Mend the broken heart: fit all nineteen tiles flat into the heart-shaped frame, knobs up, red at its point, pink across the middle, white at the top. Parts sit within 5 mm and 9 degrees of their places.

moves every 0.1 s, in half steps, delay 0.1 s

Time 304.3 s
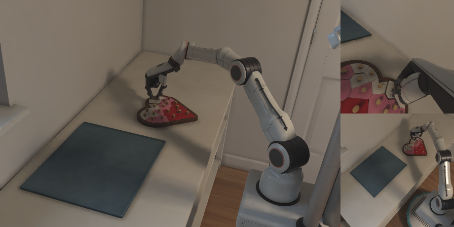C531 R500737693500600499403500524000t521552676i523582678m509563592r486559583l469559575e587656604

Rr500501499
hold
hold
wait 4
R504496495505498507500
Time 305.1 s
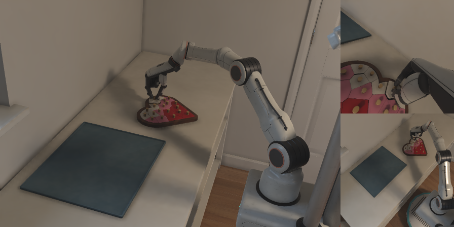C531 R500737693499600499403500524000t521552676i523582678m509563592r486560582l469559574e587657604

R505496494511496514500
R505494494516496515500
R505496494514496514500
R504500495
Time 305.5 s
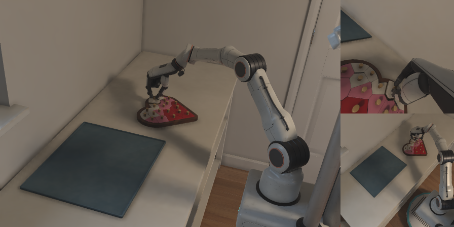C531 R500736693490599507403489521000t521552676i523582678m509563592r486560582l469559574e590651601

R504504498
R501506498
R503508497
R505504494
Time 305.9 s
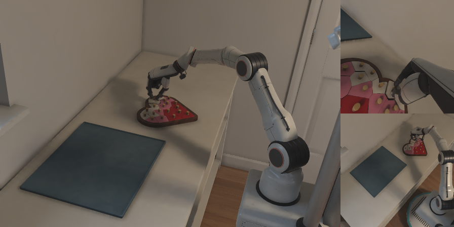C531 R500738693488599508403486520000t521552676i523582678m509563592r486560582l469559574e591650600

R505500491
R501500496497500497500
R498504499492500494500
R497506503491498492500
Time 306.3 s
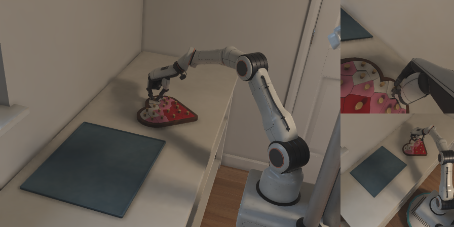C531 R501739692489599507403488520000t521552676i523582678m509563592r486560582l469559574e591650600

R497504503491498492500
R499502502489500494500
R499502502494502495500
R499500502497500497500
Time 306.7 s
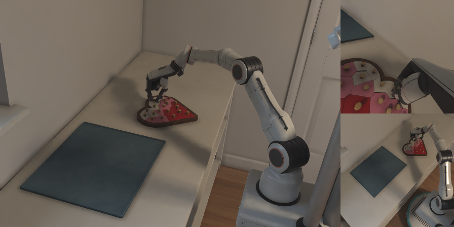C531 R500740693494600500402494520000t521552676i523583678m509563592r486560582l469559574e589655604

hold
hold
hold
R501496498t500503499i500497499
R500494500t500499500i500499500
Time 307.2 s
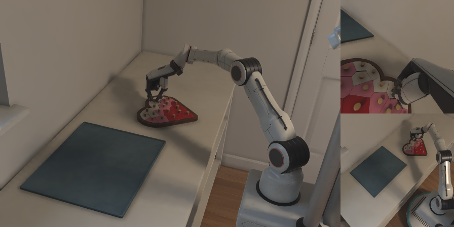C531 R500741693495600498402496520000t522552676i523582678m509563592r486560582l469559574e588657605

Ri500501500
R501494498t500499500i500502500
R501482498501500498500t500498500i499503500
R504466498502502494500
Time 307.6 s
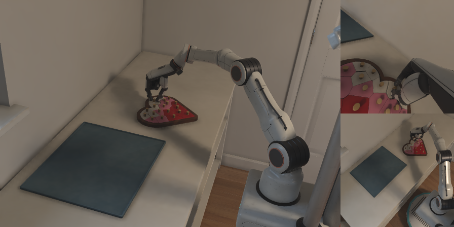C531 R500740693496600498402496520002t521550677i523584678m509563591r486560582l469559574e588657605

R514444499502502494500i500501500m500500503r500499503l500499502
R530434504502500494500t500499500m500499507r500500505l501497504
R551454510m500500506r500499505l500499503
R561486514m500502506r500500505l501497505
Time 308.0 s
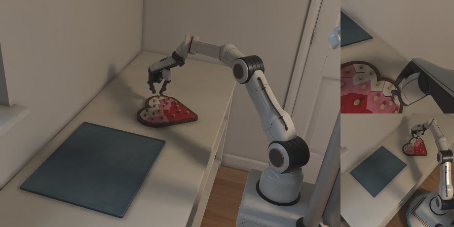C531 R505728694499600500402499521004t521548677i522586678m509562596r486559586l469557577e589654603

R549510509500502500500m500501505l501498504
R527516504m500500503r500500503l501498504
R510510498m499500502r500500503
Rm500499502l501500502
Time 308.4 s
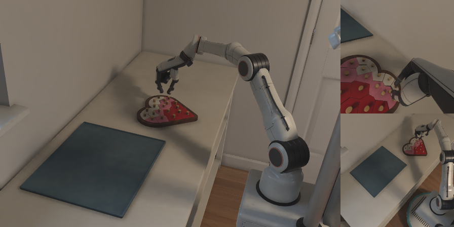C531 R513730696499600500402499522005t521548677i522585678m509563602r486559590l470554582e594651603

Rr500499502l500501502
Rm500499502
Rm500499502r500499501l500501501
Rr500499501
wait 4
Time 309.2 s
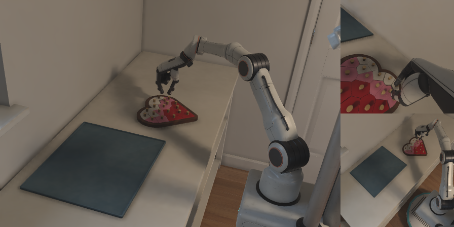C531 R514731696500600500402500522004t521548677i522585678m509562605r486557594l470555585e594651603

hold
R500512500
R500526500498500499500
R501536498
R501532498
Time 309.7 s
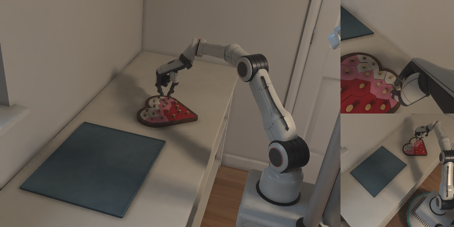C531 R514735697500600499402501522004t521548677i522585678m509562605r486557594l470555585e593652604

R501526498
R501520498
R501512498
hold
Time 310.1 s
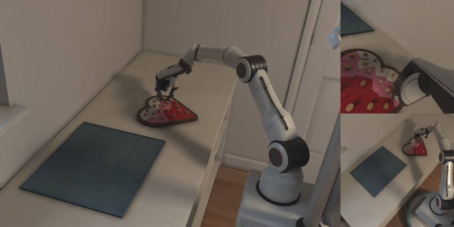C531 R514741697500600499402501522004t521548677i522585678m509562605r486557594l470555585e593654605

hold
Rt500503500i500497500
Rt500505500i500495500
Rt500505500i500495500
Rt500505500i500499500
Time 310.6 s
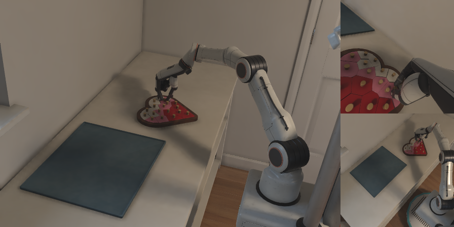C531 R513741697500600499402500522001t521551677i522583679m509562605r486557594l470555585e593654605

Rt501503499i501495498m500500499r500500499l501500499
Rt501506497i501492497m500500496r500500496l501500496
Rm500499495
R501500498t500506498i501492498m500500495r500500496l501501496
R500500500m500500495r500500496l501501496
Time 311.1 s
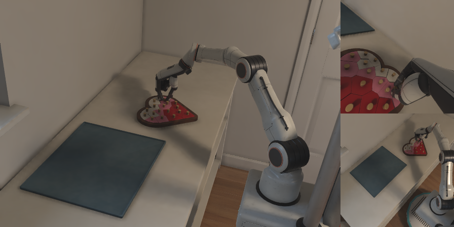C531 R513741697500600499402500522000t521551676i522582678m509562602r486557590l470556582e593654605

R498500499m500500496r500500496
R498500499m500500496r500501496l500501497
Rm500500496r500501496l500501497
hold
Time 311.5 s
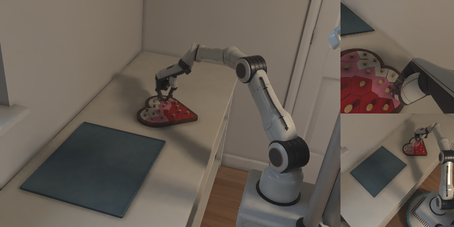C531 R513741697500600499402500522000t521550677i523581678m509562596r486557586l470557577e592655605

Rm500501497r499502498l500501498
hold
Rt501506499i501496499
R501498498t500502500i500499500m500499501r500499500
R501496498t500499500i500501500r501499501l500499501
Ri500501500
R501494498t500498500i500502500
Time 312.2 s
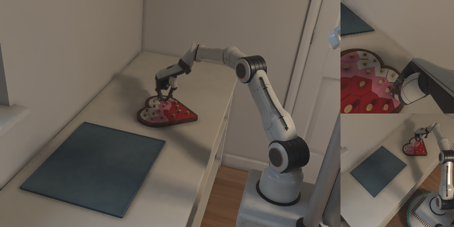C531 R513741697500600499402500522002t521549677i523582678m509562594r486558583l469558575e592655605

R501482498t500498500i499503500
R501464498
R500442497i499503500m500500503r500499502l501500502
R500432497i500502500m499501505r499499503l500500504
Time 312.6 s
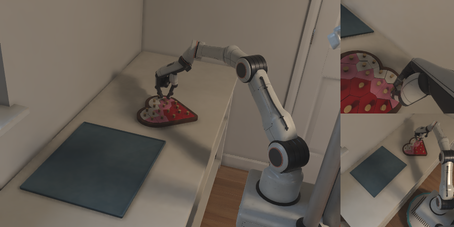C531 R513737697500600500402500522005t521547677i522584678m510562594r487558583l469557575e593654605

R501444496t500501500m499501506l500500504
R501460498m499502505r500500503l500500504
R501480498m500500503r500500503
Rm500500503r500500503l500500502
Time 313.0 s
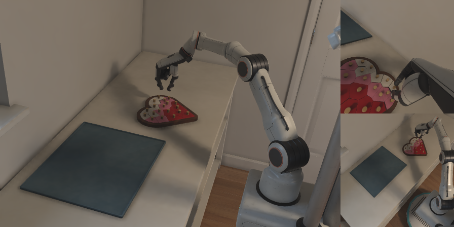C531 R513725697500600500402500522006t521547677i522586678m509564601r486557588l469557581e593652603

Rr500500503l500500502
Rm500500502r500500503
R501498498m500499502r500500503l501499501
R503510497r500500503l501499501
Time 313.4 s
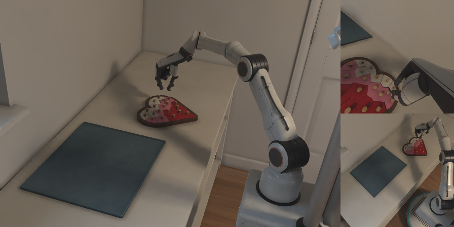C531 R513725697500600499402501522005t521548677i522586678m509563603r486557591l469557583e593652604

R504524495502500501500m500499502
R505540497l501499501
R505546497
R504546495
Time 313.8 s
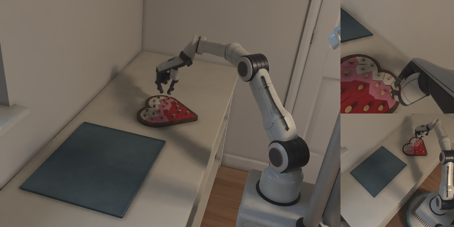C531 R513732697500600500402500522005t521548677i522586678m509562606r486557594l470556584e593652603

R503536497
R501524498
R503518497
R503510497
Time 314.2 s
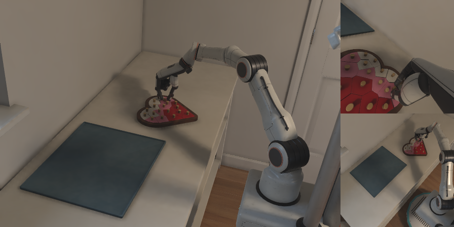C531 R514740697500600500402500522005t521548677i522586678m509562606r486557594l470556584e593653604

hold
hold
Rt500506500i500495500
hold
Rt500506500i500499500
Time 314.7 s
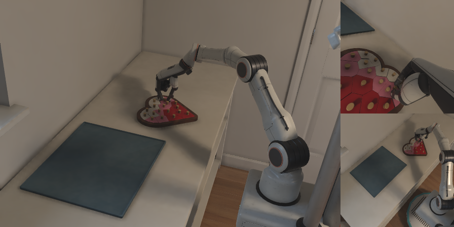C531 R514741697500600500402500522001t521550677i522585679m509562606r486557594l470556584e593653605

Rt500502499i500497499
Rt500505498i501493498m500500498r500501498l500500499
Rt501506498i502490498m500499495r500500496l500500496
R501498498r500500496
R500496500m500500495r500500496l501501496
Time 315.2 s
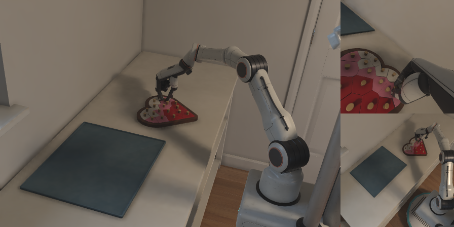C531 R514741697500600500402500522000t521552677i522583679m509562604r486557592l470556583e593653605

R498496499t500507498i501492497m500500495r500500496l501501496
R497494500r499500496
R497494500t500507498i500493498m500500496r499501496l500501497
Rm500500496r500501497l500501497
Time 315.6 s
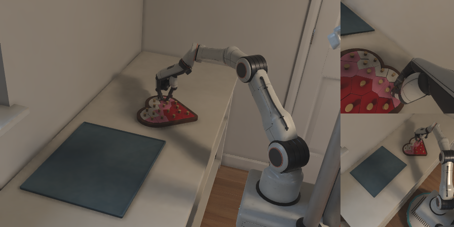C531 R513740697500600500402500522000t522552677i523582678m509562597r486557587l470557578e593654605

hold
Rm500501497r500502498l500501498
hold
hold
Rm500500499r499501499
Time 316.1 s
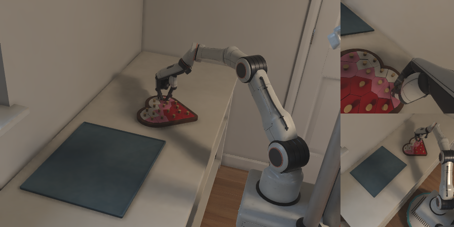C531 R513740697500600500402500522000t521552677i522582679m509563592r486559582l469559574e593654605

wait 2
R498496499
hold
R500500497
R500502497
R500502497
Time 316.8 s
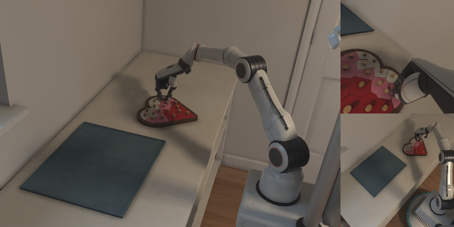C531 R513740697500600500402500522000t521552677i522582679m509563592r485560582l469559574e592654605

R501500498
R501500498
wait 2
R501498498t500504499i500497499
R501496498t500501500i500501500
Rt500499500
R500494497t500498500i500501500
R500482497t500498500i500502500
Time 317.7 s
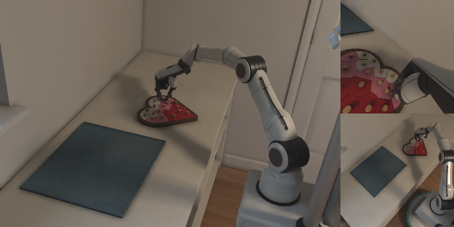C531 R512741697500600500402500522001t521550677i522583679m509563592r485560582l469559574e592655605

R501464498t500497500i499503500
R501442498t500497500i499504500m500500501r500500501l500500501
R501432498t500498500i499502500m500501505r500500504l501497504
R501442498m500501506r500499505l501497505
